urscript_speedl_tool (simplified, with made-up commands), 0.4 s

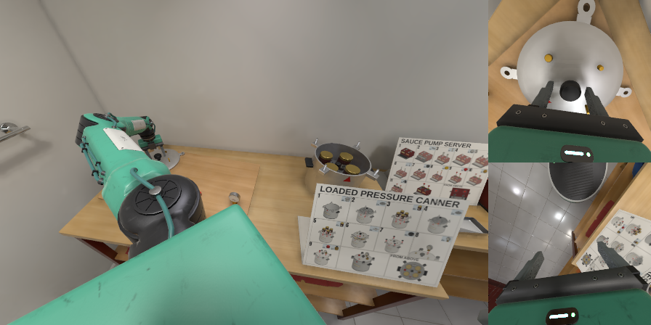R 371 307 -24, 0 100 0, -54 0 84, 110. L -506 600 738, 1 100 0, 85 -1 52, 64. Base. Head 57 41. Camera 1453, 0 66 75, 100 0 0

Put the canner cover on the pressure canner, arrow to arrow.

right: speedl(in_tool([0.000, 0.000, 0.000, 0.00, 0.00, 0.00]), a=5)
right: rq_move(0)
left: speedl(in_tool([0.001, 0.000, -0.001, 0.00, 0.00, 0.00]), a=5)
left: rq_move(199)
set_base([0.000, 0.000, 0.000])
set_head([0.00, 0.00])
